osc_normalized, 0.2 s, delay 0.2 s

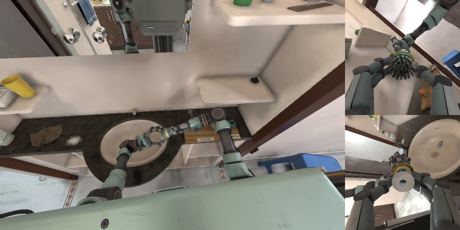R 421 -58 1036, -2 93 -38, 35 -35 -87, 36, tips 0 -27 145, 12 27 146, -12 26 146. L 420 1 1009, 3 -92 40, -57 -34 -75, 39, tips 0 28 145, 12 -28 146, -12 -27 146. Base. Camera 125 -10 1604, 57 -8 -82, -14 -99 0

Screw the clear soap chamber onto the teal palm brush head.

[0.001, 0.006, 0.001, -0.012, 0.580, -0.226, 0.66, 0.000, 0.000, 0.000, 0.000, 0.000, 0.000, 0.000, 0.000, 0.000, 0.001, -0.003, -0.001, 0.011, -0.582, 0.243, 0.63, 0.000, 0.000, 0.000, 0.000, 0.000, 0.000, 0.000, 0.000, 0.000, 0.000, 0.000, 0.000]
